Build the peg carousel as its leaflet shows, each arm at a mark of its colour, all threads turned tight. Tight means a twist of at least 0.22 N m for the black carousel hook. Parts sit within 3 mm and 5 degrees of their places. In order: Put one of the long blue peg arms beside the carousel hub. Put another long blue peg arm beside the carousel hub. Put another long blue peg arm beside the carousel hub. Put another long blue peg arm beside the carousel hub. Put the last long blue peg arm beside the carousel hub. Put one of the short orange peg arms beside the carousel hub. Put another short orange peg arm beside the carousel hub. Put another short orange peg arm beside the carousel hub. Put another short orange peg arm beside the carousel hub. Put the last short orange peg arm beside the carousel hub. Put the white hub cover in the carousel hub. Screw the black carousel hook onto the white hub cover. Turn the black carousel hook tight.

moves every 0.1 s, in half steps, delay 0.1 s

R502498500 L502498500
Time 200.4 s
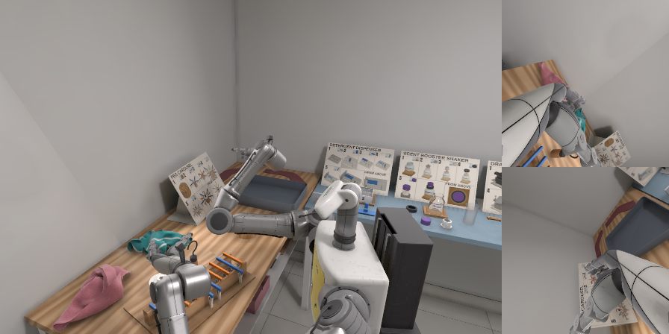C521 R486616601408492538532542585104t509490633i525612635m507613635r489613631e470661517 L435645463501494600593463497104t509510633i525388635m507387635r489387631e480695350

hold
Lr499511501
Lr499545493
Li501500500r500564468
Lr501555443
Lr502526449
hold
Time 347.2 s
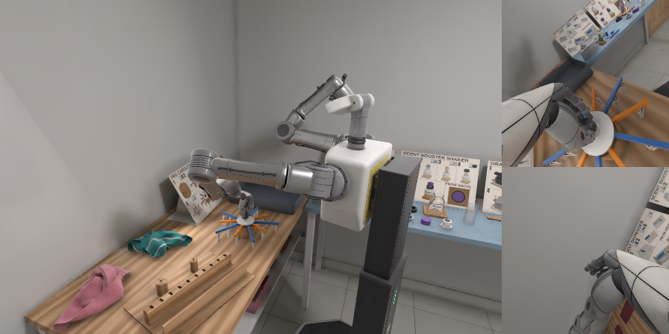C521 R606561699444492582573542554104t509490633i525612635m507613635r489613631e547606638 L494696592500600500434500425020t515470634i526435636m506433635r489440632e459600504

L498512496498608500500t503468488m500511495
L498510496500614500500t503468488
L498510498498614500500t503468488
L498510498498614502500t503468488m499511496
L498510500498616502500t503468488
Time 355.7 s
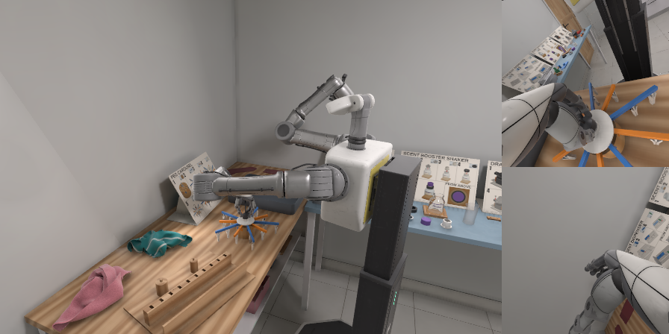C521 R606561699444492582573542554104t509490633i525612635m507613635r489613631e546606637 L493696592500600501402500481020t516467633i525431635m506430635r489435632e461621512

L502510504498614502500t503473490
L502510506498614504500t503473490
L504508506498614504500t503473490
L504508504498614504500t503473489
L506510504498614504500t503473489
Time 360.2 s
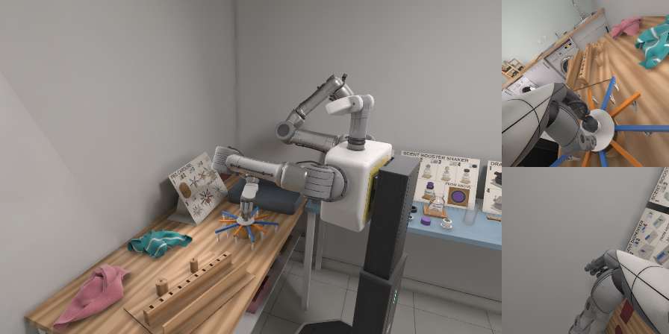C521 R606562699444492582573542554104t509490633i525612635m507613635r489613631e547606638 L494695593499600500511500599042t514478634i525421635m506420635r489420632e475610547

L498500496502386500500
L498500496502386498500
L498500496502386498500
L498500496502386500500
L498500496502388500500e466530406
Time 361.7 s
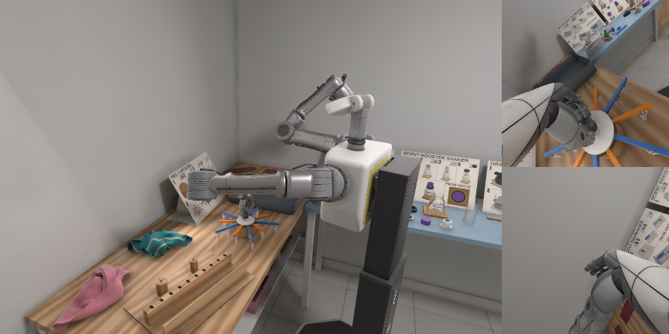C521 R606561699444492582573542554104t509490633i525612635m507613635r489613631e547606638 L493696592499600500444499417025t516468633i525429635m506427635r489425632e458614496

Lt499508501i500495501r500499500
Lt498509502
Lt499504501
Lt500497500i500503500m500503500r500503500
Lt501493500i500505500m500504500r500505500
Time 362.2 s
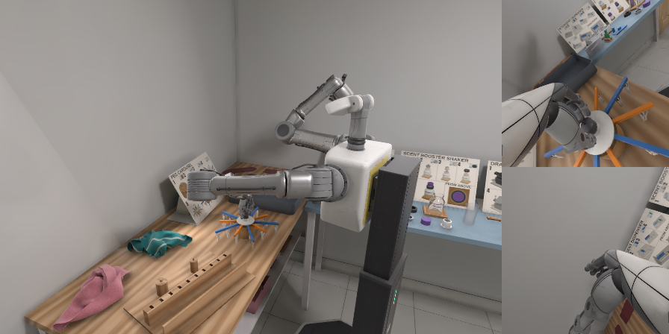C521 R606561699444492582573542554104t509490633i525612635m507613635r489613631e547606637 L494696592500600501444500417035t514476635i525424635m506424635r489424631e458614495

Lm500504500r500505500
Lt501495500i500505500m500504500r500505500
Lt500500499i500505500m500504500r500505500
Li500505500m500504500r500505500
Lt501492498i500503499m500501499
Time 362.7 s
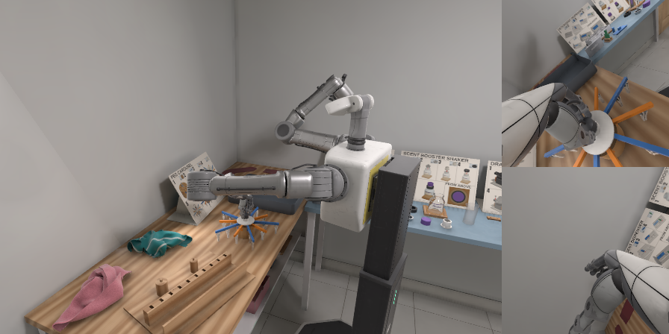C521 R606561699444492582573542554104t509490633i525612635m507613635r489613631e547606638 L493696592500600501444500417025t515471634i525431636m506430635r489432631e458614495

Lt502479494i499508497m500503498
Lt504468489i498514494m500506497
Lt504467488i498516494m500508497
L502502500500514500500t503469488i498517494m500509497
L502510500498538500500t503470489
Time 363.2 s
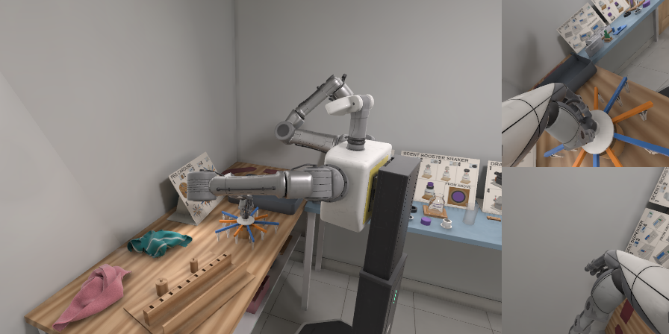C521 R606561698444492582573542554104t509490633i525612635m507613635r489613631e547606637 L493696592500600501443500418020t516467634i525431635m506430635r489434631e458614495

L502512500498566500500t503470488
L500512500500594500500t503470489
L500512502500610500500t503470488
L502512502498614500500t503471489
L502510502498614502500t503470488
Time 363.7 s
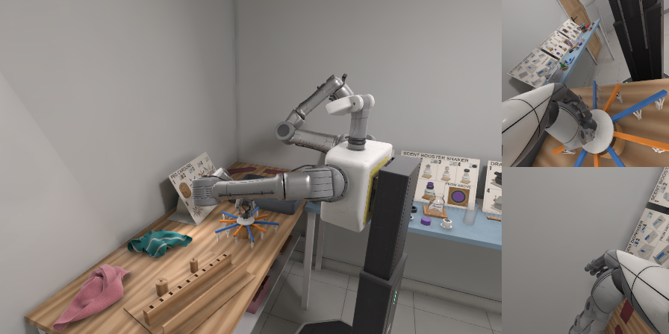C521 R606561698444492582573542554104t509490633i525612635m507613635r489613631e547606637 L493696592500600501402500481020t516467634i526431635m506430635r489434631e460624506

L504510504498614502500t503470488
L504510504498614502500t503470488
L504510502498614502500t503470488
L506510502498614502500t503470488m500509497
L506510502498616504500t503470488
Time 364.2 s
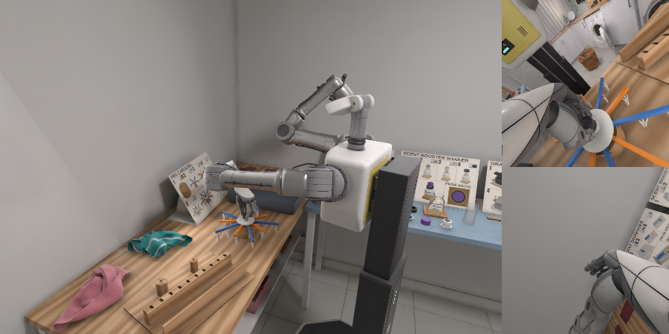C521 R606561699444492582573542554104t509490633i525612635m507613635r489613631e547606637 L493697592501600501435500576020t516466633i526431635m506430635r489434631e468622533

L506510502498616504500t503470488e536462566
L508510499498614502500t503470488
L508510499498614502500t503471488
L506510500500614502500t503471488
L506510498500614500500t503471488
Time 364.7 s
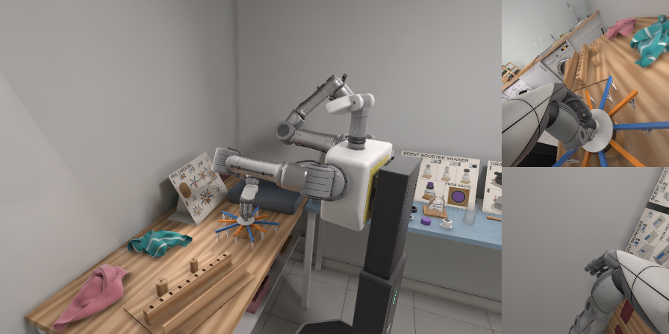C521 R606562699444492582573542554104t509490633i525612635m507613635r489613631e547606637 L494697593500600500536500593020t516465633i526430635m506429635r489434631e475611547

L506510498500614500500t503472489
L504510498500614500500t503472489
L504510496500614500500t503472489
L502510496500614500500t503472489
L502510496500616498500t503472489
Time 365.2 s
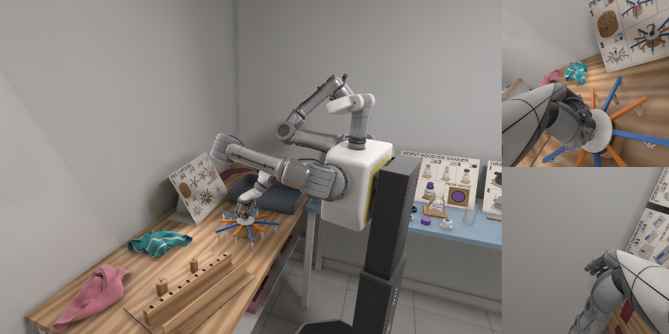C521 R606561699444492582573542554104t509490633i525612635m507613635r489613631e547606637 L494697592499600500599501514020t516465633i526430635m506428635r489434631e475597546

L500510496500614498500t503472489e478454445
L500510498500614498500t503472489
L500510498500614498500t503471489
L498510498500614500500t503471488e484462439
L498508500500604500500t503471488i497517494e489470449
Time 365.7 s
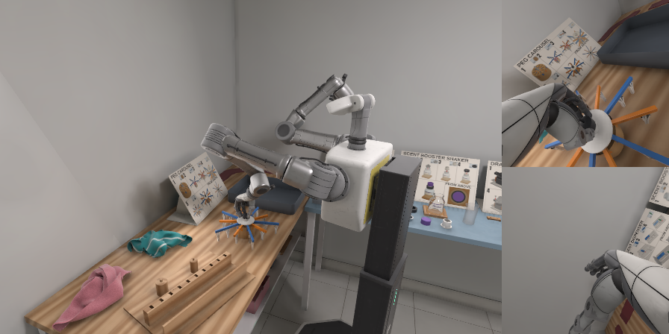C521 R606561698444492582573542554104t509490633i525612635m507613635r489613631e546606637 L494697592499600500560500420020t516466633i526431635m506429634r489434631e470584530

L500504500500582498500t503470488e487488455
L500502500500554498500t501484496i499508498m500504499e490498471
L500502500502524498500t500499500i501500500m500500499
Lt500500499m500499500r500499500
L502502500t500500499i500499500
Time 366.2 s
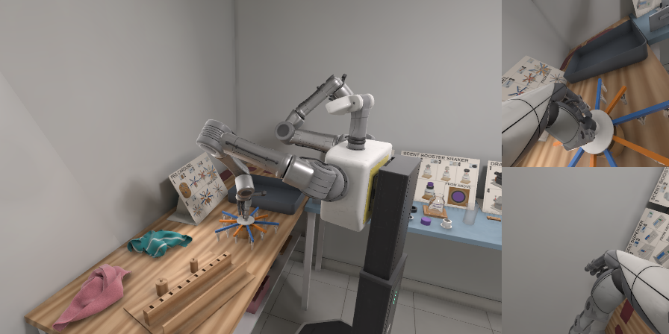C521 R606561699444492582573542554104t509490633i525612635m507613635r489613631e547606637 L494697592500600500511500401022t515468634i526431635m506429634r489434631e468578521

L502502500500500500500i500499500m500499501r500498500
Lt500499500i500498500m500498500r500498500
Lt500501500i500497500m500498500r500497500
hold
L502496498500486500500t499503500i500496500m500497500r500496500
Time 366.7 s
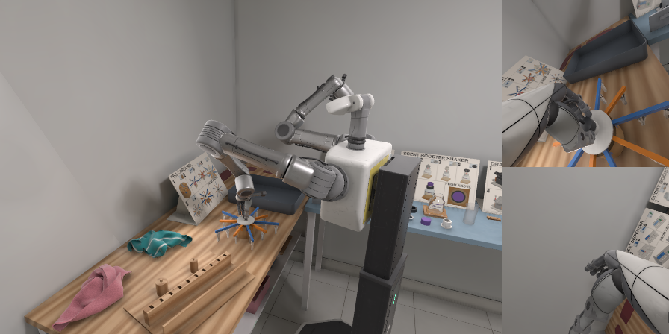C521 R606561699444492582573542554104t509490633i525612635m507613635r489613631e547606637 L494697592500600500511500401027t515471633i526428635m506427635r489431631e468579521

L502492498500462500500t499508500i499493500m500494500r500490500
L502492498500434500500r500490500
L504494498500408500500e496550530
L504498500500392502500r500497500
L506500502500388502500e517552577
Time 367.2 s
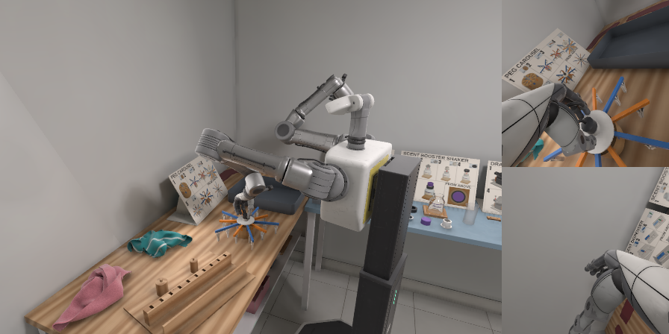C521 R606561698444492582573542554104t509490633i525612635m507613635r489613631e547605637 L494695592501600500563499422041t514478633i525421635m506421635r489420631e466586522

L506500502500386502500
L504500502498386502500t500500501
L502500500498388502500
L502500500498388502500
L502500500498386500500e523548545
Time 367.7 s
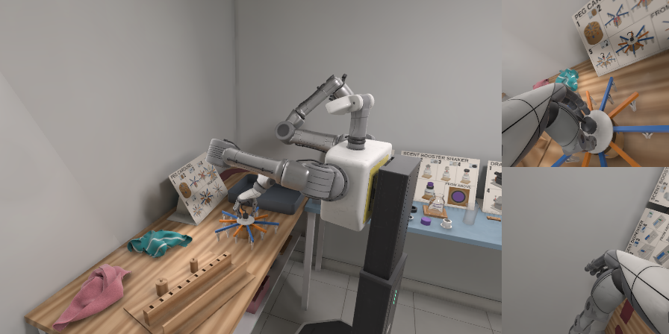C521 R606561699444492582573542554104t509490633i525612635m507613635r489613631e547606637 L494696592500600501598500517042t514479634i525421635m506420635r489420631e471600540

L502500500500388500500e525524540
L500500500500388500500e522506533
L500498500500386500500
L498496500500386500500
L498500498500388500500
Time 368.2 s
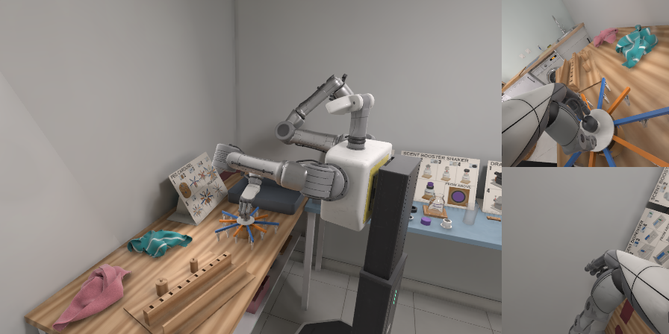C521 R606562699444492582573542554104t509490633i525612635m507613635r489613631e547606637 L494695593499600500532500595042t514479634i525421635m506420635r489420631e476607548

L496502498500388500500
L498500496502388500500e475540456
L498500496502388500500
L498498496502386498500
L498498496502386498500t501496500i500503501m500502501r500504500
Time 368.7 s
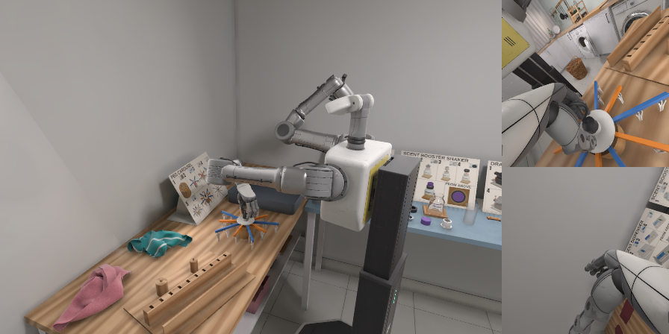C521 R606561699444492582573542554104t509490633i525612635m507613635r489613631e547605638 L494696593499600499434500575042t514479634i525421635m506420635r489420631e470618538

L500500494502386500500t501495500i500504501m500504501
L500502496502398500500t500499500i500501500m500501500e470508412
L502502496504418498500t501493499i500504499m500502499
L502500498504446498500t500499500i500501500m500502500
L502500500502476498500i500501500
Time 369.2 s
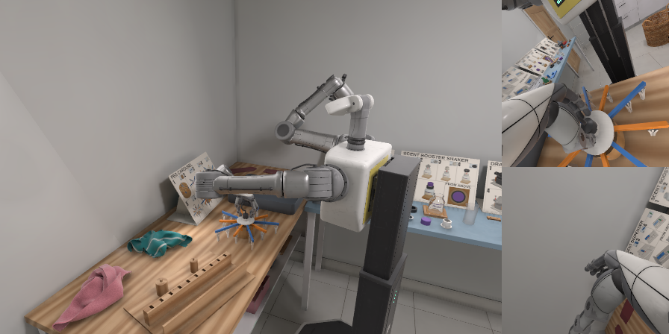C521 R606561699444492582573542554104t509490633i525612635m507613635r489613631e547606638 L494696592499600499400499495033t515473634i525425635m506423635r489424631e462622516

hold
hold
hold
Lt501496500i500504500m500504500r500504500
Lt501495500i500505500m500505500r500505500
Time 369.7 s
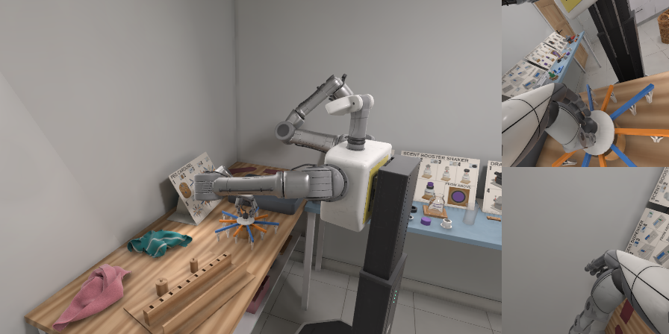C521 R606561699444492582573542554104t509490633i525612635m507613635r489613631e547606638 L494696592500600500401500489033t515474634i525425635m506425636r489424631e461622513

Lt501495500i500505500m500506500r500505500
Lt500500499i500506500m500506500r500505500
L502498498t500501500i500505500m500506500r500505500
Li500506500m500501500r500505500
Lt501492499i499503499m500502499r500506500
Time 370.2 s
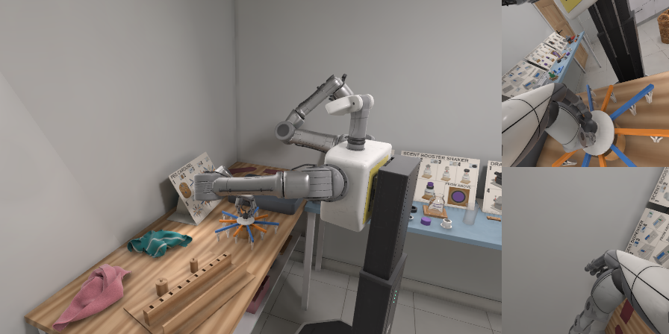C521 R606561699444492582573542554104t509490633i525612635m507613635r489613631e547606638 L494696592500600500401500490025t515473634i525432636m506432636r489432631e461622512

Lt502478494i499508497m500505497
Lt503469489i498514494m500509496
Lt502476493i498512496m500508497
L502502498500512502500t502477493i498513496m500509497r500502500
L502508498502538502500t502478493
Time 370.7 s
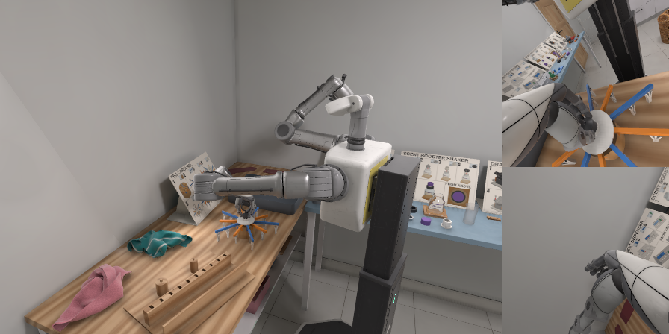C521 R606561699444492582573542554104t509490633i525612635m507613635r489613631e547606638 L493696592500600500400500491021t515469634i525433635m506432636r489437631e461622512

L500510500502568502500t502476492i498514495m500510496
L500510500500594502500t503472490i498515494m500511496
L500510500498608502500t503470489i498517494
L500510500498612502500t503468488i498518494m500512496
L500508500498614502500t503469488m500512495
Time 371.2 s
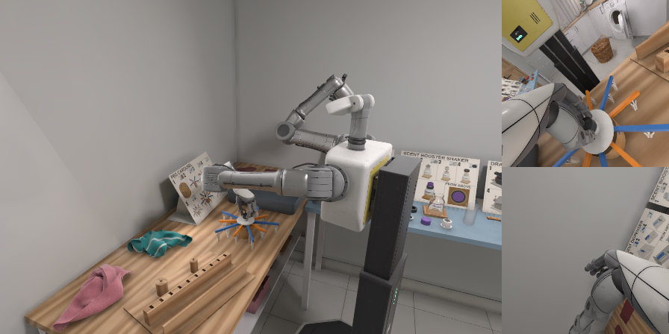C521 R606561699444492582573542554104t509490633i525612635m507613635r489613631e547606637 L493697592500600502422499562020t515469634i526433635m506432636r489439631e466621529

L500508500498614504500t503469488
L500510500498614504500t503469488i496518493
L500510498498614502500t503470488m499513495
L500508498500614502500t503470488
L500508500500614502500t503469488e516452523
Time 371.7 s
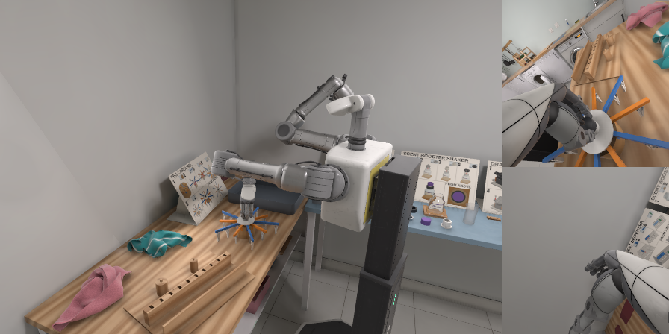C521 R606561699444492582573542554104t509490633i525612635m507613635r489613631e547606637 L493697592501600501516499599020t515469634i525433635m507432635r489439631e474613545

L502508498500614502500t503469488e513448517
L502510498500614502500t503469488e506454506
L500508500500614502500t503469488
L500508500500614500500t503469488
L500510498500614500500t503469488
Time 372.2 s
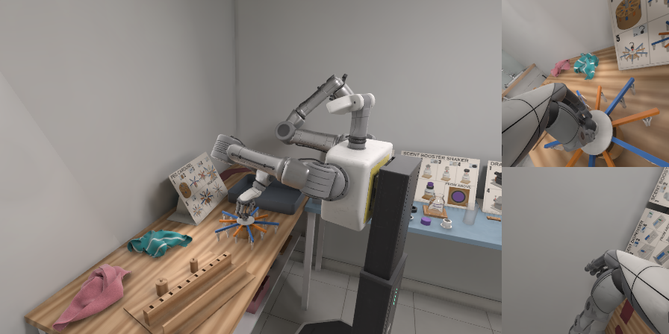C521 R606562699444492582573542554104t509490633i525612635m507613635r489613631e546606637 L493697592500600501594500534020t515469634i525433635m506432635r489439631e476598547

L500508498500614500500t503469488
L500508500500614500500t503469488
L500508500500614500500t503469488e478460439
L500508498500614500500t503468488i498517494m500511496e482460439
L500508500500614500500t503468488e486462443
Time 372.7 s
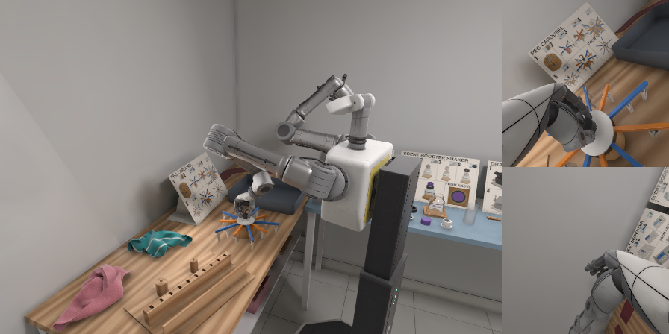C521 R606561699444492582573542554104t509490633i525612635m507613635r489613631e546606637 L493697592500600500576500435020t515470634i525434635m506433635r489439631e471585535

L500506498500602500500t503468488e487474447
L500502498502582500500t503467488i498516494e485492453
L498500500502554500500t501483495i499508497m500506498e488500469
L498502500502526500500t500501500i500501500m500501500
L500502500i499500500m500500499r500499500
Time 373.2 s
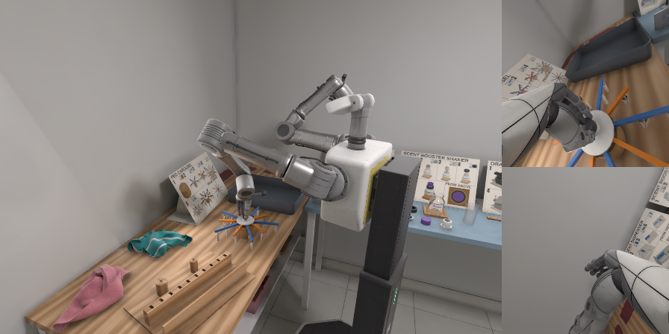C521 R606561699444492582573542554104t509490633i525612635m507613635r489613631e547606637 L493697592499600500512500401021t515470634i525434635m506432635r489439631e468578522

Li499499500m500499500
Lt500499500r500498500
Lt500500499i500499500m500498500r500498500
Lt500503500i500495500m500494500r500495500
Li500493500r500492500
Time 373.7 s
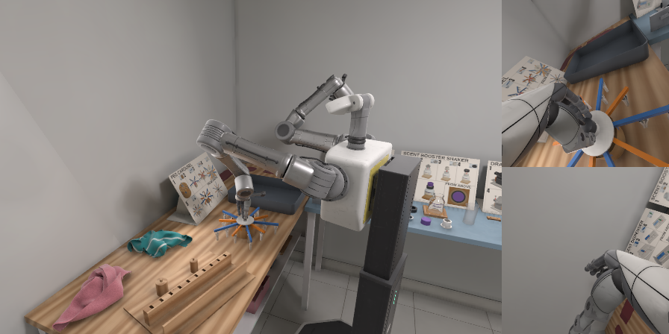C521 R606561699444492582573542554104t509490633i525612635m507613635r489613631e547606637 L493697592499600501511501401026t515473634i525432635m506431635r489437631e468578521

Lt500502500r500490500
Lt500499500i500497500m500499500r500492500
L504496498500486500500t500501500i500496500m500497500r500492500
L504490494500460500500t499503500i500495500m500495500r500493500
L503490492500430500500m500495500
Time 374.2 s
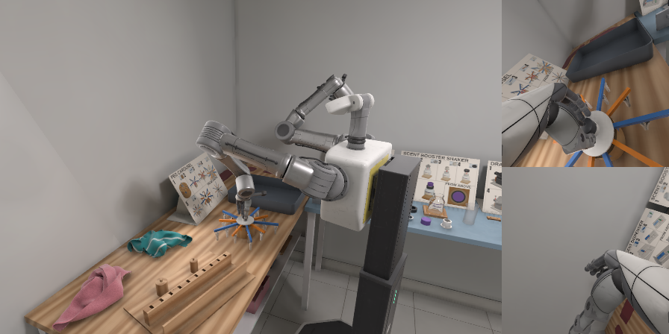C521 R606561699444492582573542554104t509490633i525612635m507613635r489613631e547605637 L493697592500600501519501402035t514475634i525424635m506424635r489424631e467579521

L502496496500402500500r500497500e496550532
L502500500500388500500
L506500502500384500500e521550583
L506498502500382500500
L504498502498384502500
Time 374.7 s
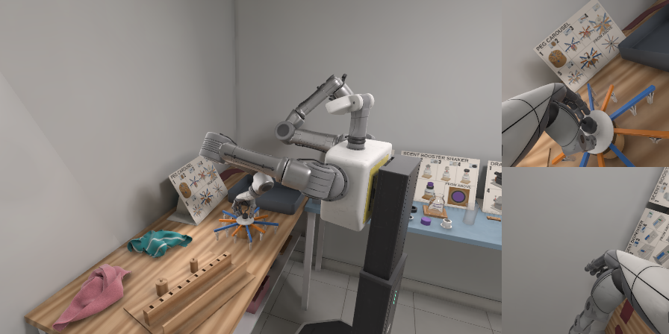C521 R606561699444492582573542554104t509490633i525612635m507613635r489613631e547606637 L494696592501600501591500459041t514478634i525421635m506420635r489420631e468591530

L502500500498384502500
L502500500498384500500
L502500500498382500500e521550539
L500500500498384500500e522530537
L500500500500384500500
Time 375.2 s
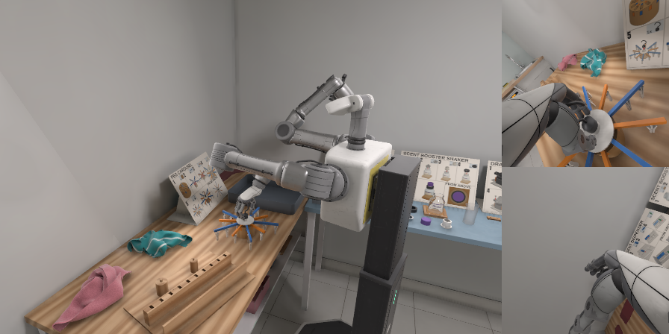C521 R606562699444492582573542554104t509490633i525612635m507613635r489613631e547606637 L494696592500600501578500563041t514478634i525421635m506420635r489420631e474605545

L500498500500384500500e507520512
L498502498500382498500
L496498500502384500500
L496500498502382500500
L496500496502382498500
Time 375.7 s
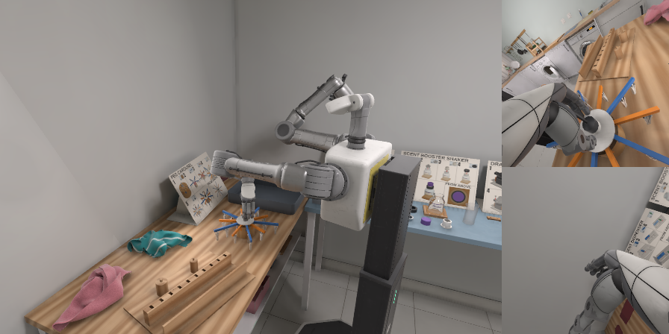C521 R606562699444492582573542554104t509490633i525612635m507613635r489613631e547605637 L493696593499600500480500598041t514478634i525421635m506420635r489420631e474613545

L498500496502384498500
L498500496502382500500
L498500496502382500500t501497500i500503500m500504500r500504500
L500498496504382498500t500496500i500502500m500501500
L500500496504394498500t501486498i500507499m500504499r500504500
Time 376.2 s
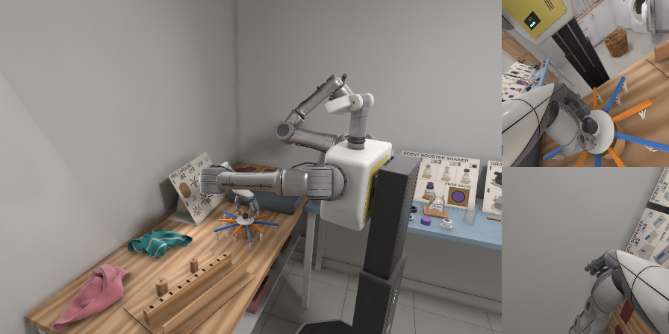C521 R606561699444492582573542554104t509490633i525612635m507613635r489613631e547605637 L493696592499600500404499526039t514477634i525422635m506422635r489422631e465621525

L500502496502414498500t500499500i500502500m500502500
L502502498502444498500t500497500i500503500
L504500500504476498500t500490498i499505499m500504499r500504500
L502498502504494500500t501483496i499509498m500506499r500500499
Lt499504500i500498500m500499500r500499500
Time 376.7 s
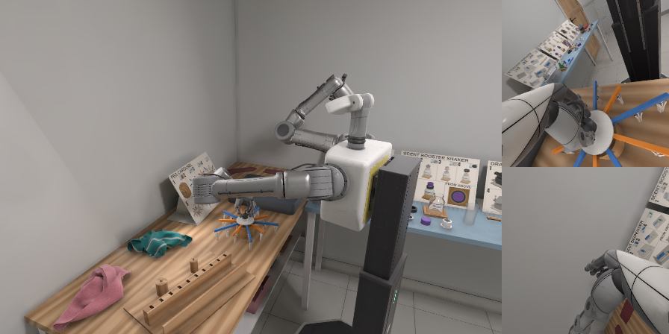C521 R606561699444492582573542554104t509490633i525612635m507613635r489613631e547605637 L493696592500600500404500472025t515469633i524428635m506426635r489426631e460623507

L502500500500500500500t499508501i501496501
Lt498508501i501495501
Li500498501
L502498498t500497500i500503500m500504500r500504500
Lt501495500i500505500r500505500
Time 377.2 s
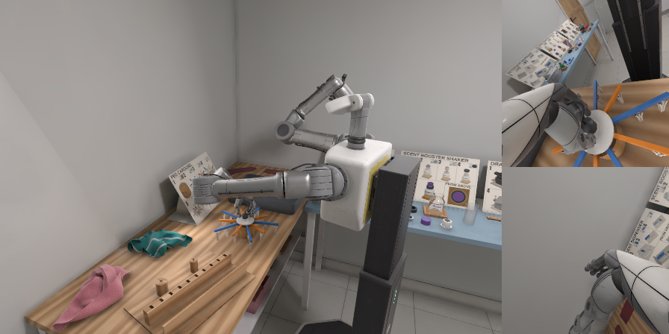C521 R606561699444492582573542554104t509490633i525612635m507613635r489613631e547605637 L493697592500600500404500472035t514476634i525424636m506424635r489424631e460623507

Lt501495500i500506500m500505500r500505500
Lt501496500i500505500m500505500r500505500
Lt501496500i500505500m500505500r500505500
Lt499500500i500502500m501500500r500506500
Lt501488497i499507498m500502499
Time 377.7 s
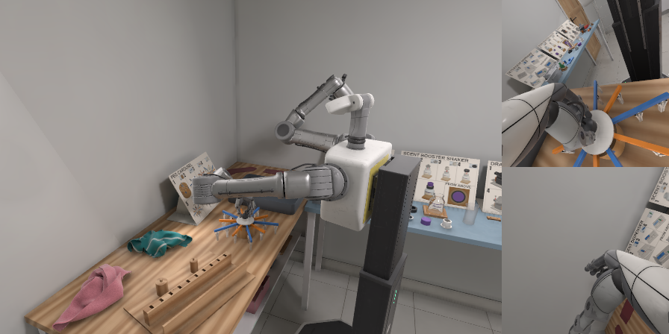C521 R606561699444492582573542554104t509490633i525612635m507613635r489613631e547605637 L493696592500600501404500472024t515471634i525431636m506430636r489432631e460623507

Lt502476492i498513495m500506497r500502500
Lt503468488i498518493m499509496
Lt502477492i498513495m500507497
L502502500500514500500t502479494i498513496m500508498r500501500
L502508500500538500500t502479494
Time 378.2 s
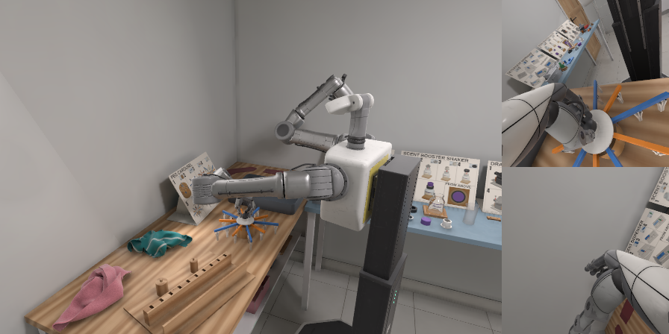C521 R606561699444492582573542554104t509490633i525612635m507613635r489613631e547605637 L493697592500600501404500473021t516468633i525432635m506430635r489435631e460623507

L502510500498564500500t502478493i498514496
L500512500498590502500t502474491i498516495m500509497
L500512500500604502500t503471489i497517494
L502510502498608502500t503470488i497518493m499510496
L502510502498610502500t503470488m499509496
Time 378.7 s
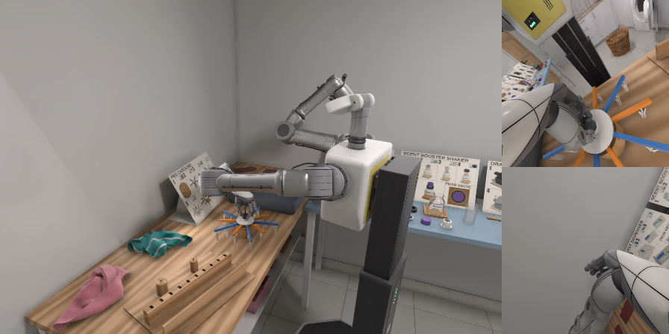C521 R606561699444492582573542554104t509490633i525612635m507613635r489613631e546606637 L493697592501600501411500545020t516468633i525432635m507431635r489436631e465623524

L504510502498610502500t503470488
L504510500498610502500t503470489
L504510500500610502500t503471488
L506508500500610502500t503471488
L506508500500610502500t503471488
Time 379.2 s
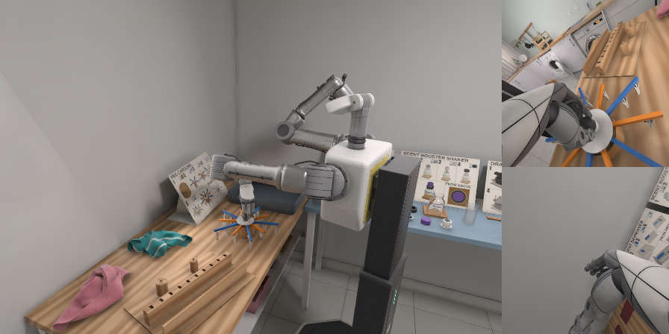C521 R606561699444492582573542554104t509490633i525612635m507613635r489613631e546606637 L493697592500600501492499600020t516467633i525432635m506430634r489436631e473616543

L506510498500610502500t503471489
L506510498500610502500t503471489
L504512498498610500500t503472489
L504512496498610500500t503472489i497520493
L504514496500610500500t503472489
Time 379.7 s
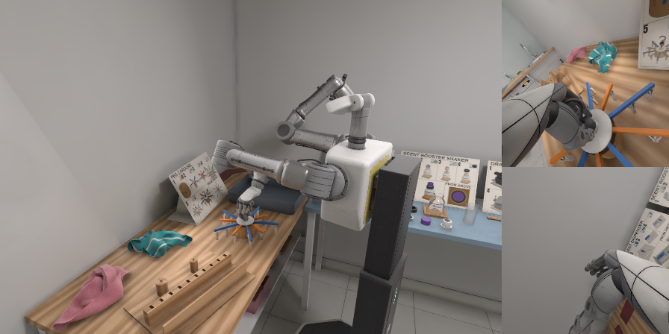C521 R606561699444492582573542554104t509490633i525612635m507613635r489613631e547606637 L493697593500600500581500559020t516466633i525431635m506430634r489436631e476604548

L502514496500610498500t503472489e490456477
L502514496500606498500t503472489i497519493
L500514496500600500500t503472489m501510497
L500514496500592500500t503472489
L500514496500582498500t503472489
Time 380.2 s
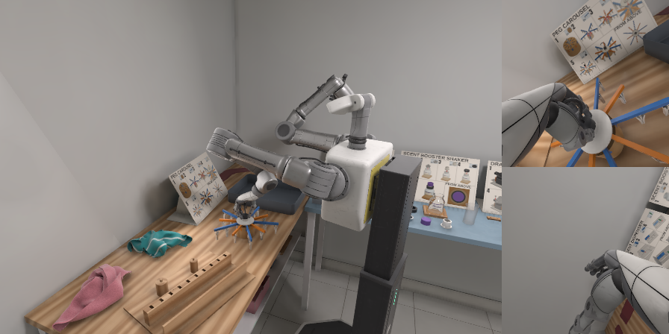C521 R606561699444492582573542554104t509490633i525612635m507613635r489613631e546606637 L493697592499600500594501466020t516466633i525431635m506430634r489436631e473590540

L500514498500574498500t503471489
L500514498500568500500t503471489
L500514498500560500500t503471489
L500514498500552498500t503471489e494486476
L498512498500546498500t503471489
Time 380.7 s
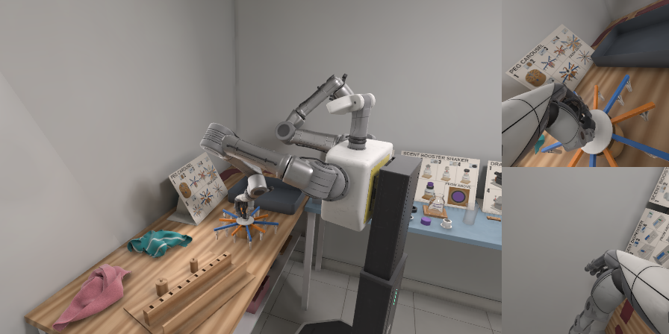C521 R606561698444492582573542554104t509490633i525612635m507613635r489613631e546606637 L494698592499600500556501417020t516466633i525432635m506430635r489436631e469583529

L498512498500540500500t503472489
L498512498500528500500t503472489
Lt503472489
Lt503472490
Lt503472490
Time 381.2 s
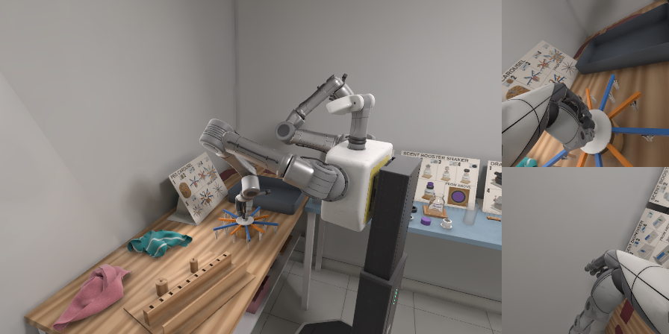C521 R606561699444492582573542554104t509490633i525612635m507613635r489613631e546606637 L493698592500600500536500407019t516466633i525432635m506430635r489436631e469579526

Lt503472490
L498510498500494500500t503472489
L498508498500478500500t503472489
L500506498500474500500t501485496i499509498m500505499
L500506498500486500500t500500501i499500500m500501500
Lt500501500i499499500m499500500r500499500
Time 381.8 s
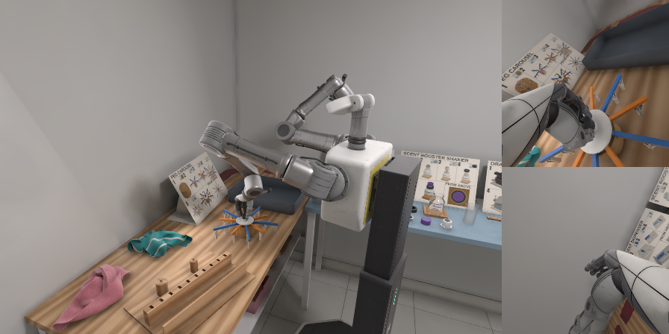C521 R606561699444492582573542554104t509490633i525612635m507613635r489613631e547606637 L493698592500600500548500412020t516467633i525432635m506429635r489436631e469581527

hold
Lt500500499i500499500m500499499r500498500
Li500499500r500498500
Lt500503500i500496500m500496500r500495500
Li500495500m500496500r500496500
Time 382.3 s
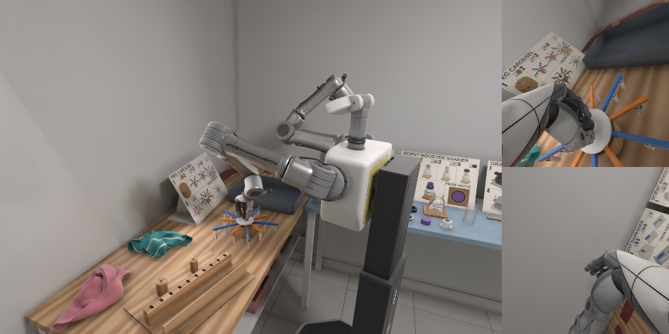C521 R606561699444492582573542554104t509490633i525612635m507613635r489613631e547606637 L493698592500600500548500412025t515469633i525429635m506427635r489434631e469581527

Lm500497500
Lt500502500m501500500r500497500
L502498500t499505501i500497500m500498501r500492500
L502496500t499508501i500494500m500494501r500489500
L502488498t498511501i500491500m500491500r500489500
